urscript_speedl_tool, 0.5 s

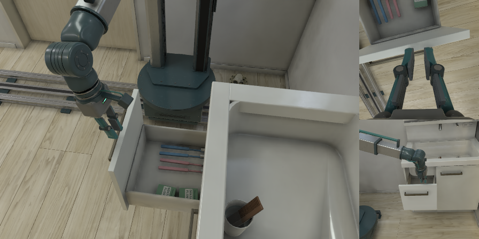R -164 628 444, 25 96 -9, -33 0 -94, 15. Camera 925, 1 80 61, 100 -1 0

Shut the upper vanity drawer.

speedl(in_tool([-0.113, -0.039, 0.061, -0.10, 0.65, 0.19]), a=5)
rq_move(214)
